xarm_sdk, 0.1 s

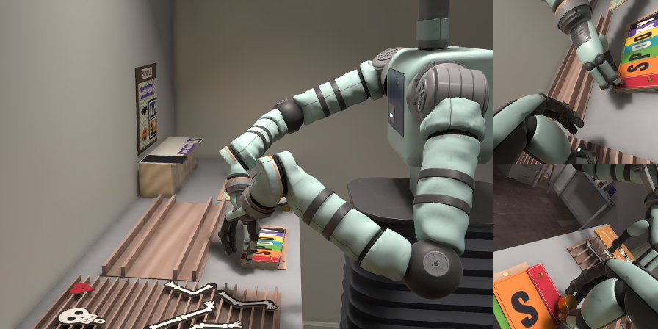R 402 112 44, 0 0 -100, -21 98 0, 14, tips 13 26 104, 20 53 105, 5 52 104. L 407 238 84, 1 0 -100, -78 62 -1, 32, tips 13 -17 104, 20 -62 105, 6 -62 105. Base. Camera 317 1202 505, 8 -97 -25, -100 -9 2
right.set_servo_cartesian([402.0, 111.9, 43.7, 179.8, -0.2, -167.7])
right.set_gripper_position(147)
right.move_thumb(13.1, 26.2, 104.0)
right.move_index(19.8, 53.3, 105.3)
right.move_middle(4.9, 52.3, 104.5)
left.set_servo_cartesian([407.0, 238.0, 84.4, -179.5, 0.3, -128.3])
left.set_gripper_position(341)
left.move_thumb(12.9, -17.0, 104.4)
left.move_index(19.7, -61.6, 105.2)
left.move_middle(5.5, -62.2, 105.3)
base.move(0.0, 0.0, 0.0)

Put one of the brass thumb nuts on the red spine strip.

right.set_servo_cartesian([401.1, 111.6, 39.2, 179.8, -0.2, -167.7])
right.set_gripper_position(0)
right.move_thumb(14.1, 32.2, 102.6)
right.move_index(19.0, 48.1, 104.2)
right.move_middle(5.0, 50.3, 104.1)
left.set_servo_cartesian([407.0, 238.1, 84.4, -179.5, 0.3, -128.3])
left.move_thumb(12.9, -17.1, 104.5)
left.move_index(19.7, -61.6, 105.3)
left.move_middle(5.5, -62.2, 105.1)
base.move(-0.1, -0.1, 0.0)
